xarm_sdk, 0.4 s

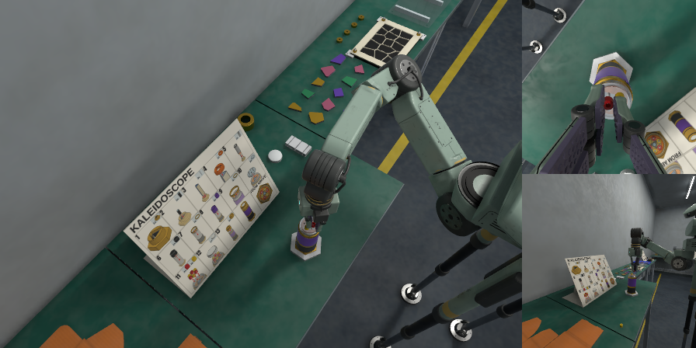R 517 238 193, 0 0 -100, 74 68 0, 9. Base. Camera 357 626 1088, 34 -40 -85, -80 -61 -3
arm.set_servo_cartesian([516.7, 238.1, 192.9, -179.9, 0.1, 132.6])
arm.set_gripper_position(62)
base.move(0.0, 0.0, 0.0)

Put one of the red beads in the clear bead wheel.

arm.set_servo_cartesian([516.4, 238.4, 189.6, -179.8, -0.1, 132.7])
arm.set_gripper_position(56)
